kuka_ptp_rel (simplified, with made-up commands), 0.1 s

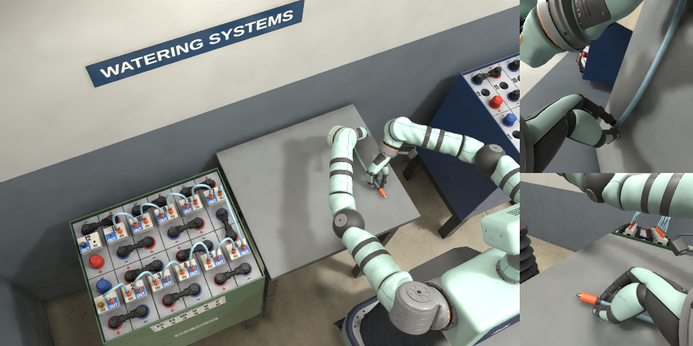R joints 73 24 -60 57 142 -95 -10, 478 10 862, -54 0 -84, 5 100 -2, 4, tips 13 27 105, 13 51 105, 5 37 62. L joints 73 16 -38 43 95 -63 -63, 678 0 874, 45 -6 -89, 5 100 -4, 0, tips 15 -30 105, 21 -46 106, 6 -36 54. Torso joints 229. Base. Camera 24 704 2394, 39 -21 -90, -43 -90 2

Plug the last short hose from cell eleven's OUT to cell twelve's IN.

R: GRIP(6.2)
R: SET_thumb({thumb_x -0.7, thumb_y -1.0, thumb_z 0.0})
R: SET_index({index_x -0.5, index_y 1.1, index_z 0.7})
L: SET_index({index_x -0.6, index_y -1.0, index_z 0.2})
